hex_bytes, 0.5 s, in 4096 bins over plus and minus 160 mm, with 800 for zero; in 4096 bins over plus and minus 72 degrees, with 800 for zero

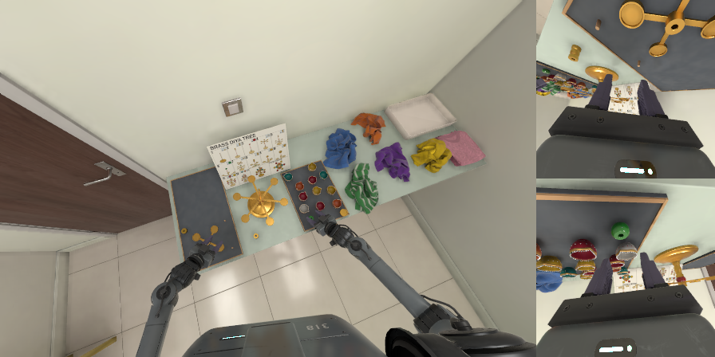R 238 951 155, -39 74 54, -82 -1 -58, 50. L -251 901 28, 31 74 59, -89 1 45, 46. Base. Head -6 69. Camera 1033, 0 93 36, 100 0 0

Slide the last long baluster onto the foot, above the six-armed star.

80080080080080080077FCA8A335107E77FE7E4839800800800800800
